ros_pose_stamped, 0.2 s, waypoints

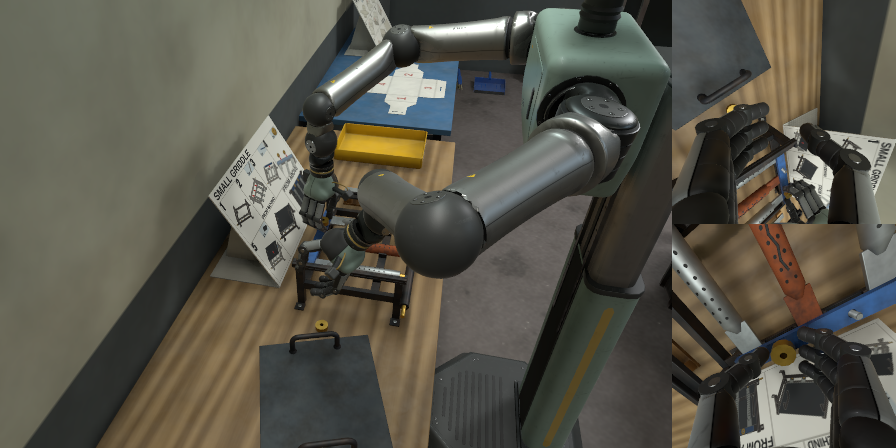R 568 -44 112, 0 0 -100, 41 91 0, 34, tips 0 -27 145, 23 24 146, 0 25 147, -23 24 146. L 515 250 195, 62 0 -79, 78 -18 61, 36, tips 0 28 145, 23 -25 147, 0 -26 147, -23 -26 147. Base. Camera 286 985 933, 18 -76 -62, -97 -23 -1
right_pose: {position: {x: 0.5681, y: -0.0437, z: 0.1123}, orientation: {x: 0.209, y: 0.978, z: -0.002, w: 0.002}}
right_gripper: {position: 0.0337}
right_thumb: {thumb_x: 0.0000, thumb_y: -0.0266, thumb_z: 0.1453}
right_index: {index_x: 0.0230, index_y: 0.0238, index_z: 0.1463}
right_middle: {middle_x: 0.0000, middle_y: 0.0249, middle_z: 0.1466}
right_ring: {ring_x: -0.0230, ring_y: 0.0242, ring_z: 0.1463}
left_pose: {position: {x: 0.5155, y: 0.2504, z: 0.1947}, orientation: {x: 0.726, y: 0.606, z: 0.250, w: 0.209}}
left_gripper: {position: 0.0360}
left_thumb: {thumb_x: 0.0000, thumb_y: 0.0276, thumb_z: 0.1451}
left_index: {index_x: 0.0230, index_y: -0.0255, index_z: 0.1467}
left_middle: {middle_x: 0.0000, middle_y: -0.0261, middle_z: 0.1469}
left_ring: {ring_x: -0.0230, ring_y: -0.0256, ring_z: 0.1465}
base: {forward: 0.0000, left: 0.0000, turn_left: 0.000}

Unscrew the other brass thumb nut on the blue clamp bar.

right_pose: {position: {x: 0.5684, y: -0.0437, z: 0.1124}, orientation: {x: 0.435, y: 0.900, z: -0.003, w: 0.001}}
right_gripper: {position: 0.0334}
right_thumb: {thumb_x: 0.0000, thumb_y: -0.0272, thumb_z: 0.1452}
right_index: {index_x: 0.0230, index_y: 0.0241, index_z: 0.1464}
right_middle: {middle_x: 0.0000, middle_y: 0.0245, middle_z: 0.1466}
right_ring: {ring_x: -0.0230, ring_y: 0.0238, ring_z: 0.1464}
left_pose: {position: {x: 0.5154, y: 0.2506, z: 0.1948}, orientation: {x: 0.725, y: 0.606, z: 0.250, w: 0.209}}
left_gripper: {position: 0.0367}
left_thumb: {thumb_x: 0.0000, thumb_y: 0.0287, thumb_z: 0.1454}
left_index: {index_x: 0.0230, index_y: -0.0253, index_z: 0.1469}
left_middle: {middle_x: 0.0000, middle_y: -0.0260, middle_z: 0.1470}
left_ring: {ring_x: -0.0230, ring_y: -0.0253, ring_z: 0.1467}
base: {forward: 0.0001, left: 0.0000, turn_left: 0.000}
